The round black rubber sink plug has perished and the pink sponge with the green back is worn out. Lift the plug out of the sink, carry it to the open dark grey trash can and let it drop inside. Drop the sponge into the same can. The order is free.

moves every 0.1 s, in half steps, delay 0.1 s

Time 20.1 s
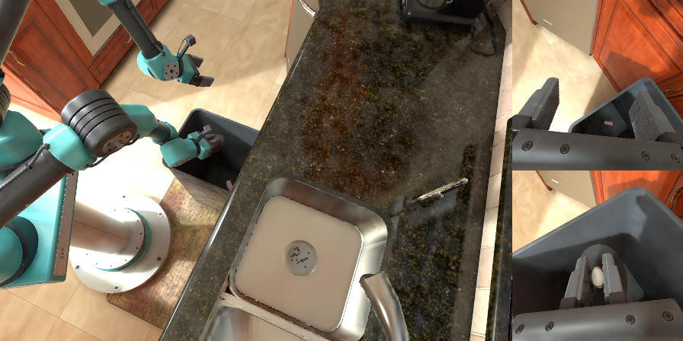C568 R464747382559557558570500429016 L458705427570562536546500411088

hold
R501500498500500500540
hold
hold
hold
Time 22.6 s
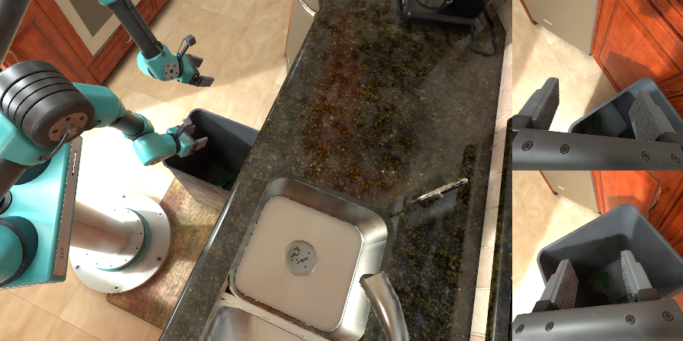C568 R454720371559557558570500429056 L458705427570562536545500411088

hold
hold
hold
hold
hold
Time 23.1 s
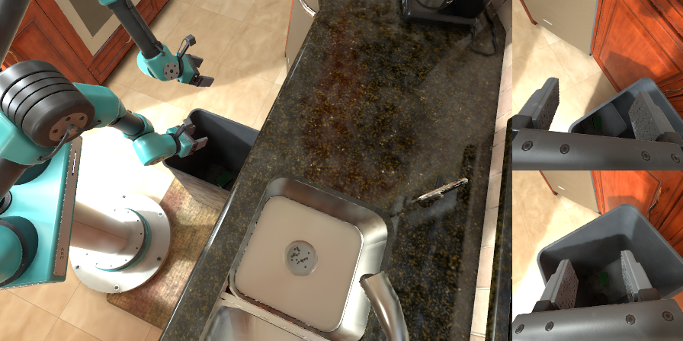C568 R454720371559557558570500429056 L458705427570562536545500411088

hold
hold
hold
hold
hold
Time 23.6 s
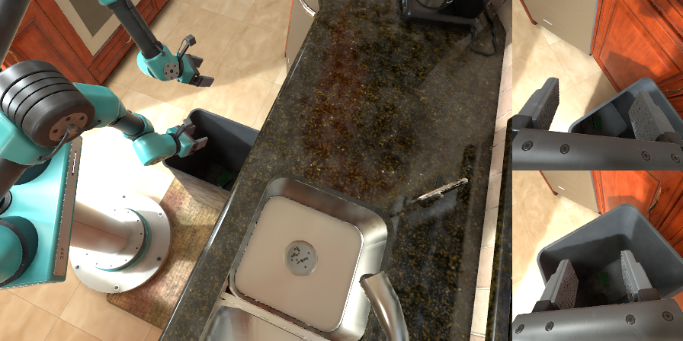C568 R454720371559557558570500429056 L458705427570562536545500411088

done
